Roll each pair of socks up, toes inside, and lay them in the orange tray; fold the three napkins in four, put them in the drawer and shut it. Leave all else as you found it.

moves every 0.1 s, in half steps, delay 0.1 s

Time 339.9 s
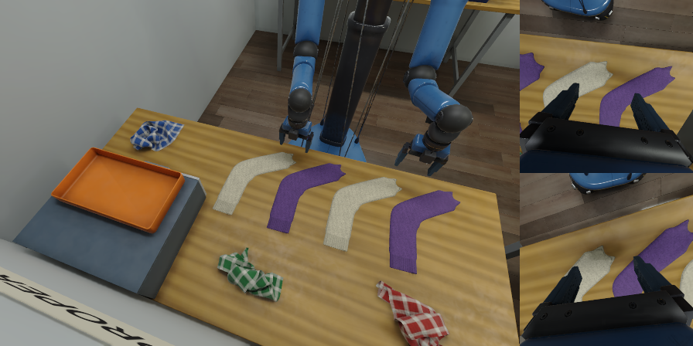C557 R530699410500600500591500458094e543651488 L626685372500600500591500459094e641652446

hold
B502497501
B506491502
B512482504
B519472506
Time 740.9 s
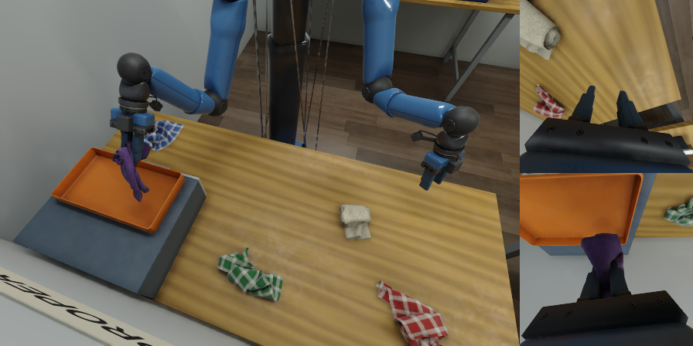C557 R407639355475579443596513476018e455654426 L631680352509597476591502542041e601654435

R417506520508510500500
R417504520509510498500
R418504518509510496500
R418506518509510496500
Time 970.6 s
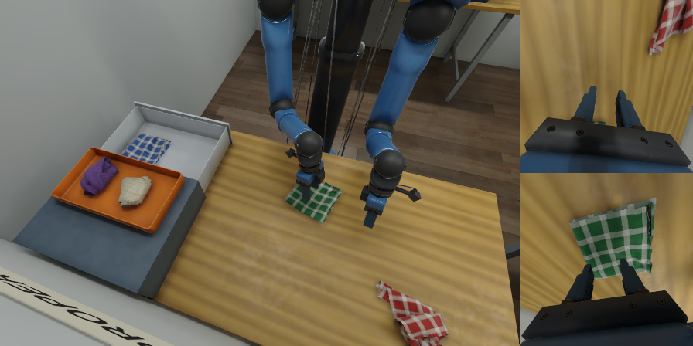C557 R540703358513598485563504578048e518677439 L584697327503596471449476417036e605680410

R488526478513500506500 L500514435510492486500
R485528481515500504503 L500514435515492485500
R486526483513498504500 L500514435515492485500
R489524487512498503500 L500514435510492488500
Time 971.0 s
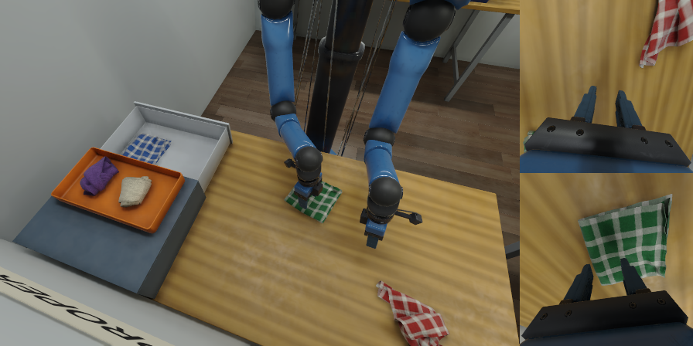C557 R537708353510599494563498578051e519674431 L584700313515597480452490413036e599674394

R493520490510500503500 L500514435503494488500
R497512495508500502500 L499512437499496489500
R500510500506498502500 L498512441499496489500
R499508502506498502500 L498510448498496491500
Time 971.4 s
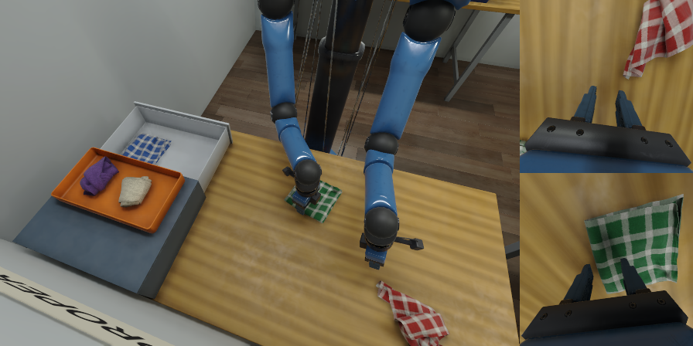C557 R536713351508600502562493578051e519672426 L584704298525596486456498410036e595665380

R499506502504500501500 L498508458498496493500
R500504500 L500506471
R500504500502500501500 L501504484499500498500
hold
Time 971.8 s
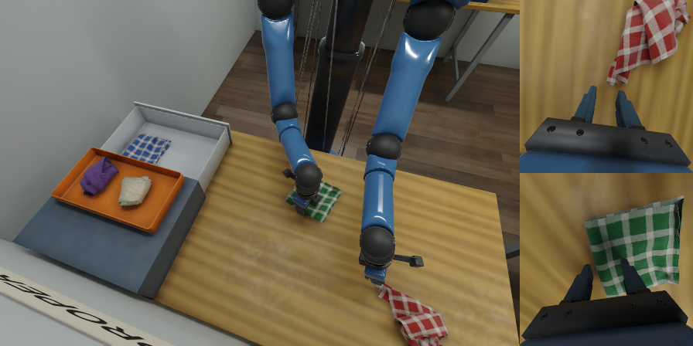C557 R536714351507600505562491578051e519671425 L584706289531594486458500409036e592658372

hold
hold
R500498500
hold
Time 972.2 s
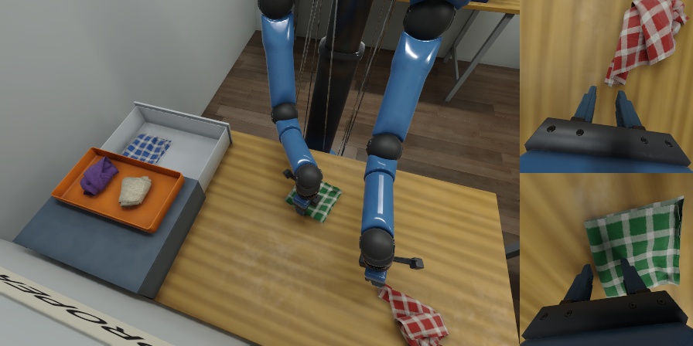C557 R536715351507600506562491578051e519671425 L584706288531594486458500409036e592657371

R500498500
hold
R501498502
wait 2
L501502498501500504500
L504504499504498509496
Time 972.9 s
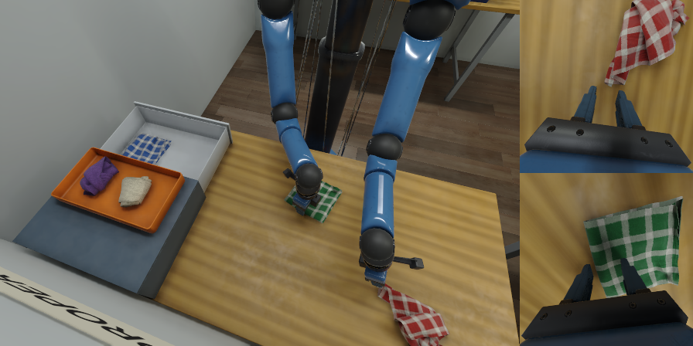C557 R536714351507600506562491578051e519671425 L584706288531594486458500409036e592657372

L509508498508498515500
L511512497511500520494
L514514496510500524500
L514514496510500524500
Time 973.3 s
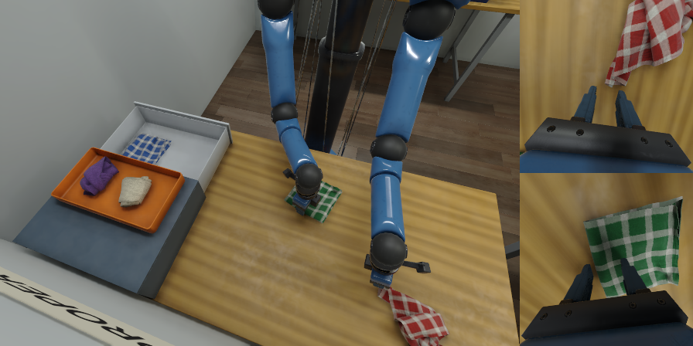C557 R536714351507600506562491578051e519671425 L585708287521597491459501409031e595656369

L511516497508500521500
L511518499508500517500
L509518498506500514500
L505516497504500509500
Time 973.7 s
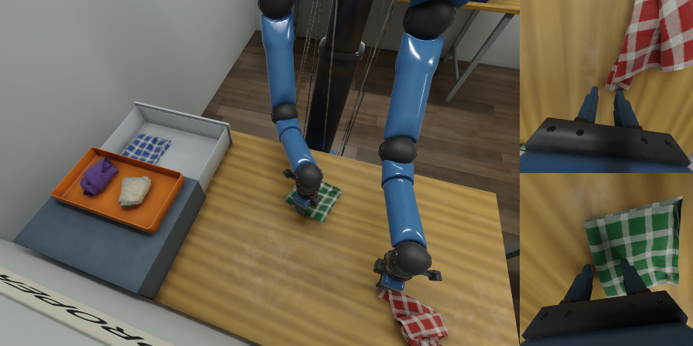C557 R536714351507600506562491578051e519671425 L588712287506600498459500409030e600655367

L505512497502500507500
L502508499
hold
hold
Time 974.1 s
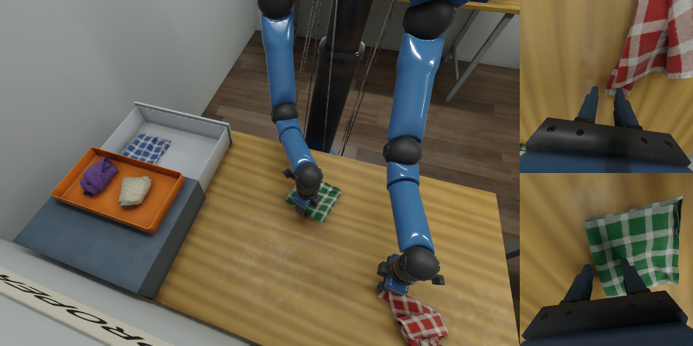C557 R536714351507600506562491578051e519671425 L589715286500600500459500409030e602654365

hold
R500504500 L499506502
R500512500 L502516501
R500516500 L502524501
R500512500 L500524500
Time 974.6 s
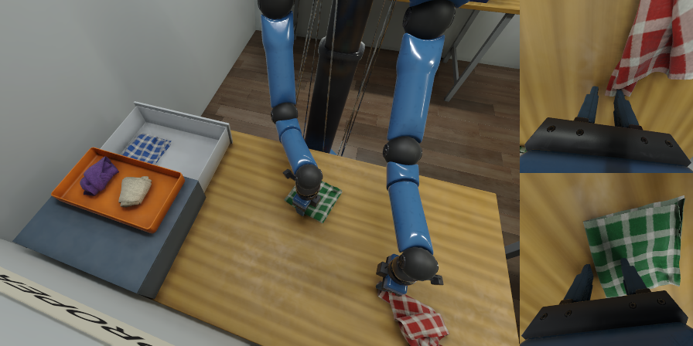C557 R536716351507600506562491578051e519671425 L589717286500600500459500409030e602654365

L500520500
L500512500
R500502500500500500494 L499512502502500501497
R502502501 L498508499
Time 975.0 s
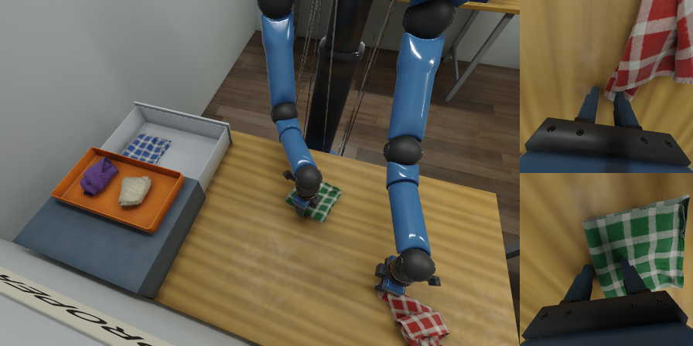C557 R536717351507600506562491578051e519671425 L589719286500600499459499409030e602653365

R503502503 L498508499502500501493
R503500503 L498508499
R505500504
R505500504500500500494 L498508499
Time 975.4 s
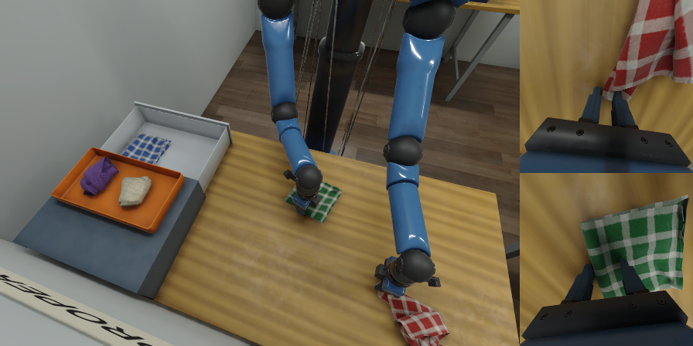C557 R536717352507600506562491578045e519671426 L589719285500600499459499409023e602653364

R503500503 L499506498502500501494
R503500503500500500494 L497508497
R503500503 L499508498502500501497
R503500505500500500494 L499506498
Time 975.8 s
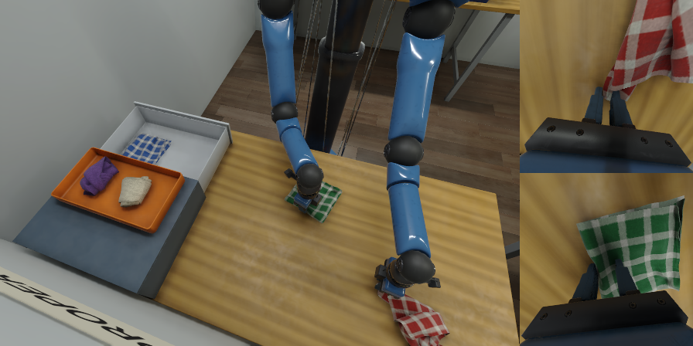C557 R537717353507600506562491578033e519672427 L589719285500600499459499409017e602652363

R503500503 L498506499502500501496
R505500504500500500494 L499506498
R505500504 L498506499502500501497
R503500505500500500494 L498506499
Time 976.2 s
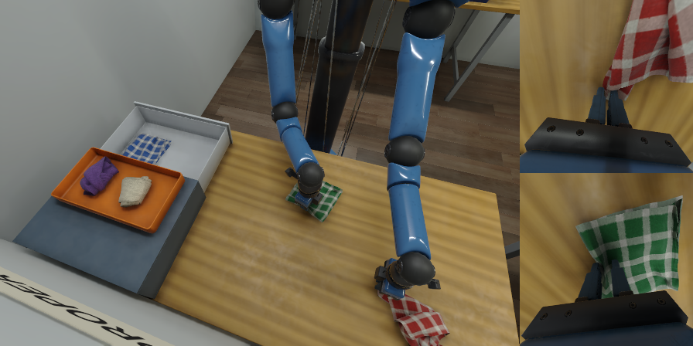C557 R538717354507600506562491578021e520672428 L588719284500600499459500409010e601650362

R503500505 L498506499502500501497
R503500505500500500494 L499506498
R503500503 L498506499
R502500501502500501497
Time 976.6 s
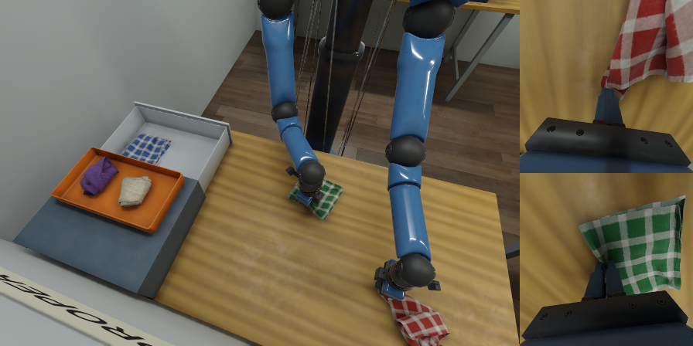C557 R539717355507600505562492578008e520673429 L588719283500600500459500409000e601649361

R501504498
R501506498500500500497
R500506500
R500508500
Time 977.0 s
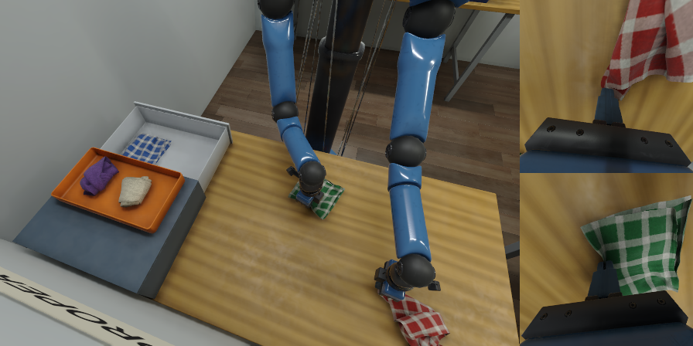C557 R539717355507600506562491578002e520673429 L588719283500600500459500409000e601649361

R500508500500500500504
L498508499
hold
R500506500
hold
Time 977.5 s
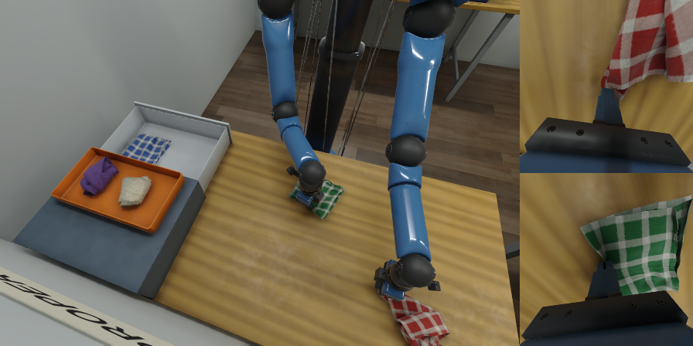C557 R539718355507600505562492578002e520673429 L588719283500600500459500409000e601649361

R500508500
L499506502
hold
hold
R500506500 L500508500
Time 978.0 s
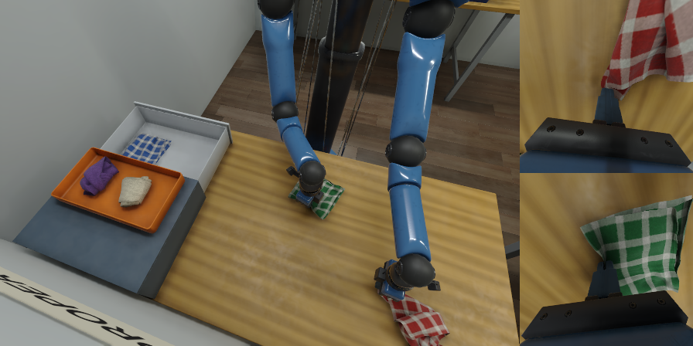C557 R539718355507600505562492578002e520673429 L588719283500600500459500409000e601649361

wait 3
R500508500
hold
hold
L500506500
R500506500
hold
R500508500 L499508502
hold
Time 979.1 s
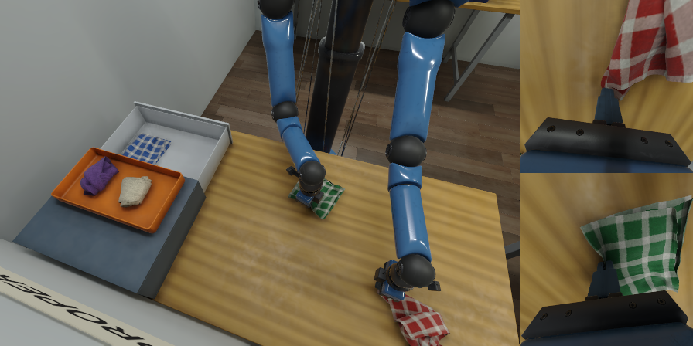C557 R539718355507600505562492578002e520673429 L588719283500600500459500409000e601649361

hold
R500506500
hold
R500508500
hold
hold
hold
hold
R500506500
hold
hold
R500508500
hold
hold
hold
R500506500
hold
R500508500
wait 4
R500506500
hold
hold
R500508500
hold
hold
R500504500 L500504500
R500502500 L500502500
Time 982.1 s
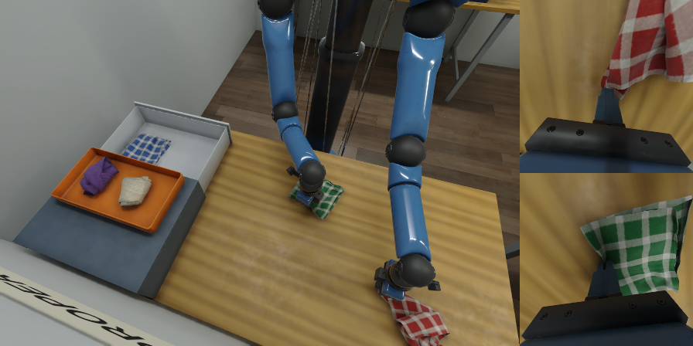C557 R539718355507600505562492578002e520673429 L588719283500600500459500409000e601649361

R502496501499500502500 L500496500
R501490502498500501500 L499490502500500500506
R501484502494500500500 L498486501
R501480502491500502500 L497484503501500498510
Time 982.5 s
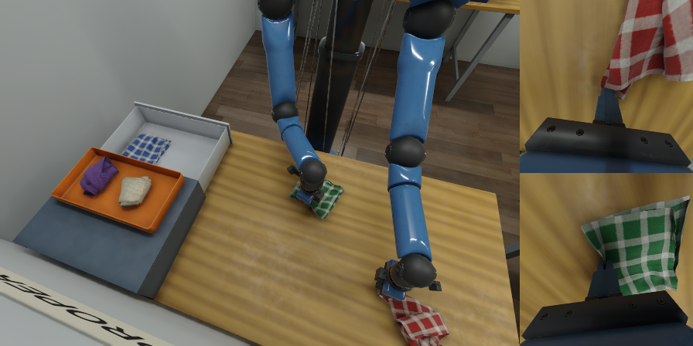C557 R539716355506600504562493578002e520673430 L588718283500600500459500409000e601649361

R501482502489500501500 L494482505497500495500
R501484502489500501500 L494482507496500493519
R501482502491500502500 L494484507496500491500
R501482502491500502500 L492484506496500491509
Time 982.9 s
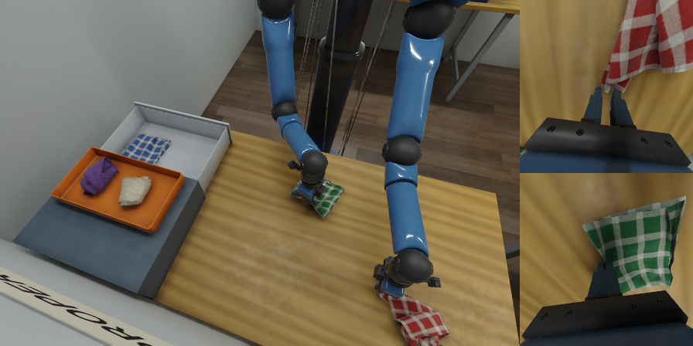C557 R539712356505600496562500579002e520675433 L587714284504600498459500409019e600651363

R501484502492500500500 L492486506496500491500
R501484502492500500500 L491484508496500491509
R501482502493500502500 L491484508496500491500
R501484502493500502500 L492486506496500491503
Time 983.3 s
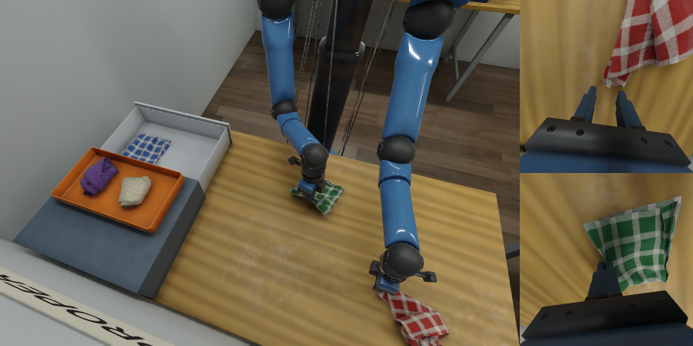C557 R540708356505599490562505579002e520676435 L585711286511599495459500409037e597653366

R502488501 L494490505496500493500
R502494501498500501500 L497494503
R500496500
R500498500498500499500
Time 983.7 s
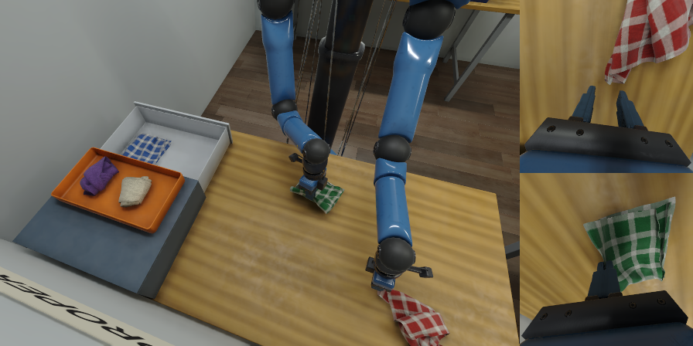C557 R540706357503599487562508578002e520676436 L584709286515599493459500409040e596655368

R500500500
hold
hold
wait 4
R499504502502500501500 L502498499500500500503
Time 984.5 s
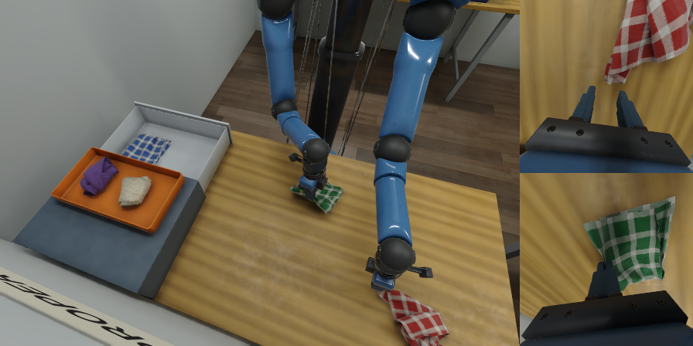C557 R540706357504599487562508578002e520676437 L584709286515599493459500409040e596655368

R499508502504502501500 L507498496501500502509
R501512502506502502500 L513500491502502507500
R503518503508500502500 L516500488504502509517
R503522503509500505500 L519500485505500510500
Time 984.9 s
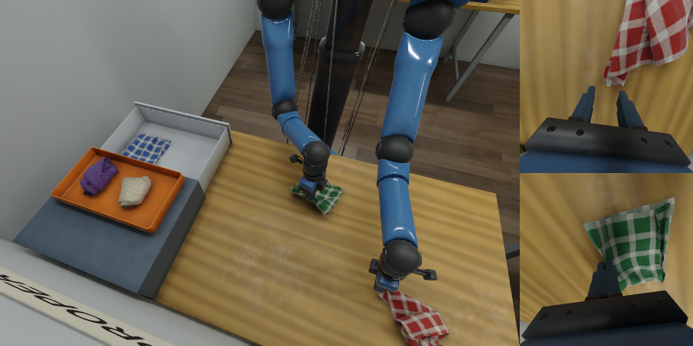C557 R540708357503599490562506578002e520676436 L586709285512599494458500409048e597654366

R501520502507500504500 L518500487505500512508
R503518505508500502500 L520500487505500512500
R504516507506500502500 L518500488505500510500
R504514507506500502500 L513504489504500507500
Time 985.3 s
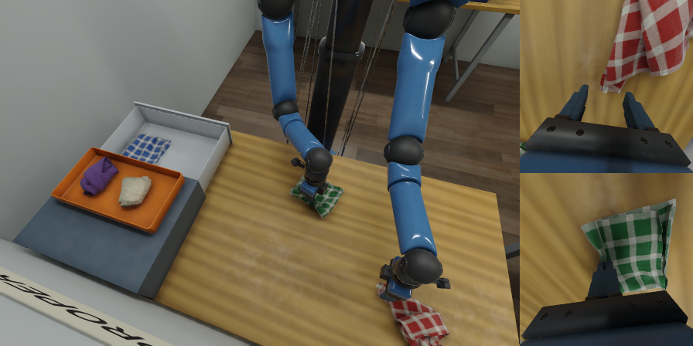C557 R541713358500600497562502578002e521675435 L590709282504600499458500409063e601650362

R506514508506500502500 L508510494501500504500
R507514506 L505514497
R504514507502500501500 L500514500499500502503
R503510505 L498510499
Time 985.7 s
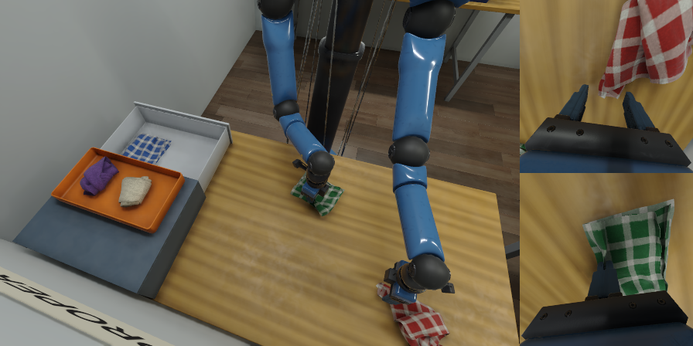C557 R542716359499600500562501578002e522675434 L592712281501600500458500409063e602648360

R503506503 L500506500
L500502500
R499502502
hold
hold
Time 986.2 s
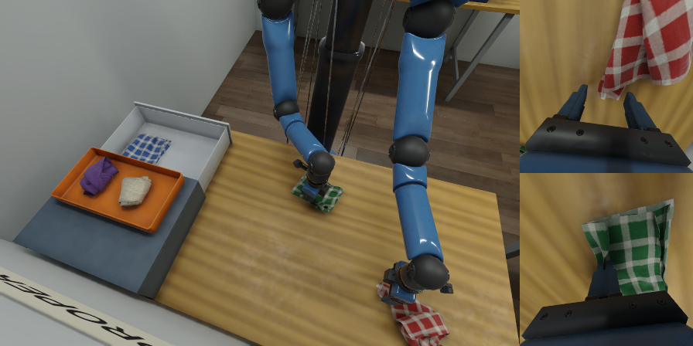C557 R542717360499600500562501578002e522675435 L591713281500600500458500409066e603648360

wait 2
R498502499
R495500496
R492500491
R489500487501500498500
R488498484
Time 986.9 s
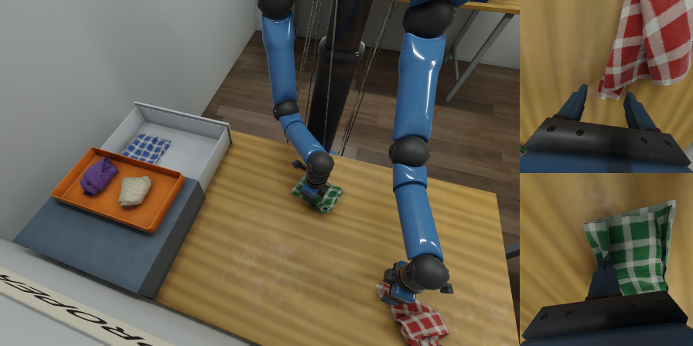C557 R541717359499600500562500578002e521675434 L591713281500600500458500409066e603648360

R488498484500498500490
R489498487
R491498489500500500510
R492500491500500500508
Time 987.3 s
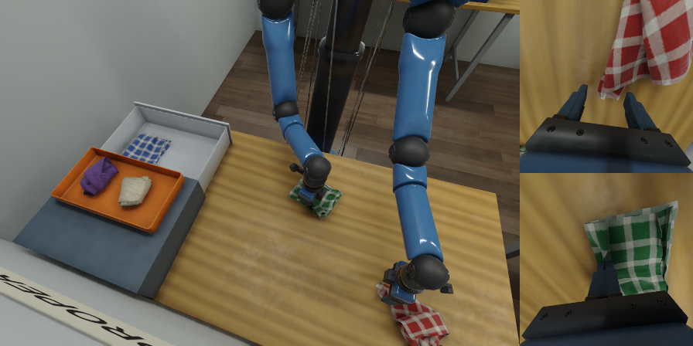C557 R539716356500600500561500579002e521674432 L591713281500600500458500409066e603648360

R495500494500500500517
R497500495
R497500495500500500518
R497498495
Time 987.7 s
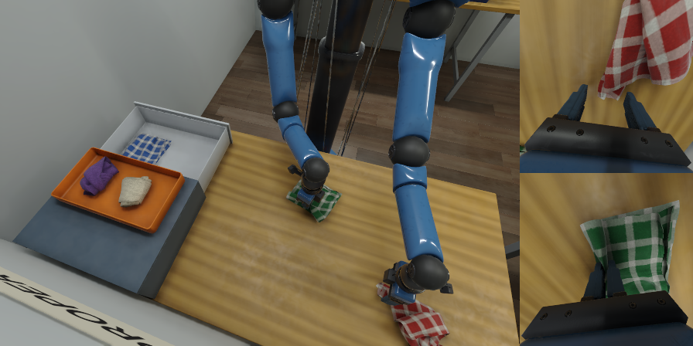C557 R538717354500600501562499579010e521673430 L591713281500600500458500409066e603648360

R495496494500500500528
R495498494
R495498494500500500512
R495498494
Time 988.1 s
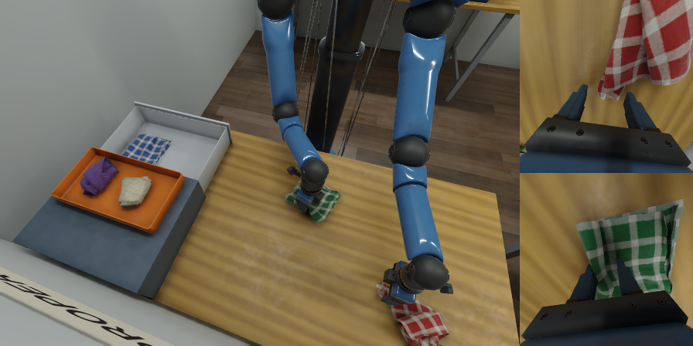C557 R537716353500600501562499579038e521673429 L591713281500600500458500409066e603648360

R495498494500500500506
R497496497
R498494499
R500490500
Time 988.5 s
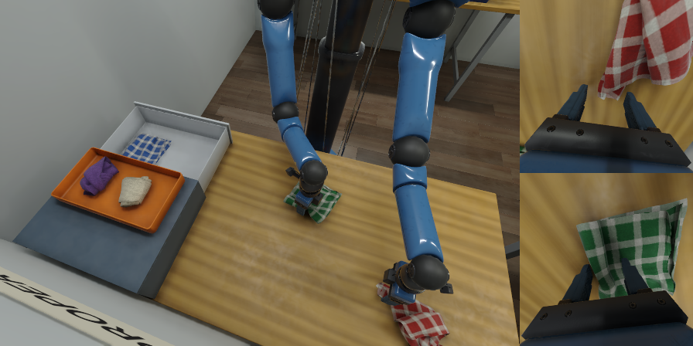C557 R536716352500600501562499579054e520672428 L591713281500600500458500409066e603648360

R501490502
R501492502
R501494502
hold
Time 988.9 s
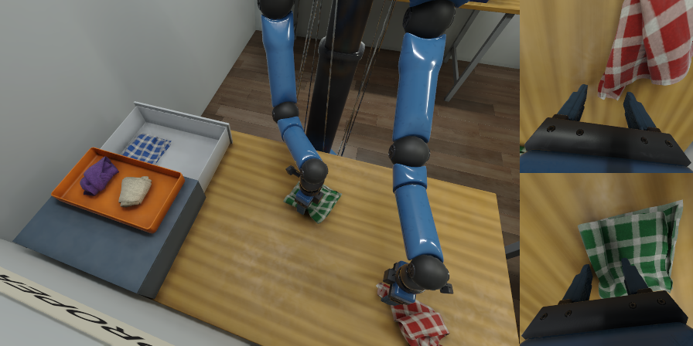C557 R536714352500600501562499579054e520672428 L591713281500600500458500409066e603648360

hold
hold
R498500499500500500503 L500500500
R497500497500500500510 L500502500
R494500492501500498500 L500504500
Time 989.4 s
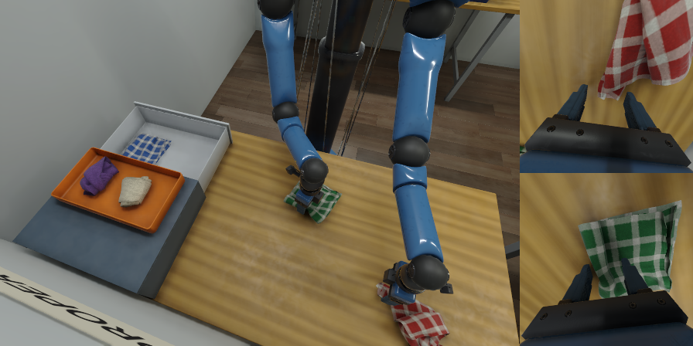C557 R536714352500600501562499579054e520672428 L591713281500600500458500409066e603648360

R493498490501500498518 L500506500
R493498490 L499508502
R491500489501500498509 L499508502
R492504491 L499510502
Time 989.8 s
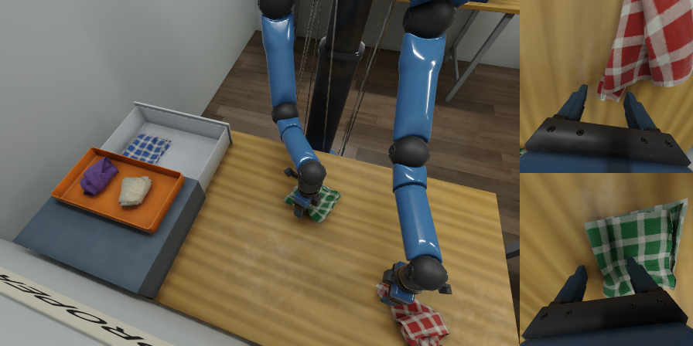C557 R534714350501600501561498579075e520671426 L591715281500600500458500409066e603648360

R493506494 L500508500
R497510497 L500506500
R500512500 L500506500
R502510501 L500506500
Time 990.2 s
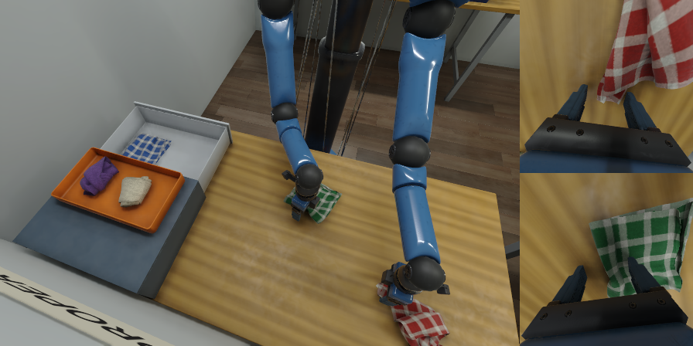C557 R533715348502600501562498579075e519671425 L591717281500600500458500409066e602647360

R500506500
R500502500
hold
L501500502
